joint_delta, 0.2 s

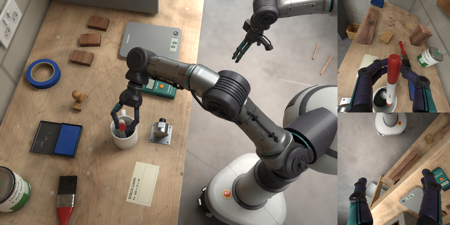R joints 143 -4 47 79 -25 -73 -40, 326 10 1079, 0 0 -100, 0 100 0, 83, tips 0 -50 96, 8 49 97, -8 49 97. L joints 136 18 -14 61 122 89 39, 323 465 1119, -44 70 -56, 71 65 26, 12, tips 0 11 95, 8 -11 96, -8 -12 96. Torso joints 330. Camera 19 583 1848, 33 -29 -90, -60 -80 4

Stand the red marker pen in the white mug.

L466454487502486495466489t500484493i500513495m500514494
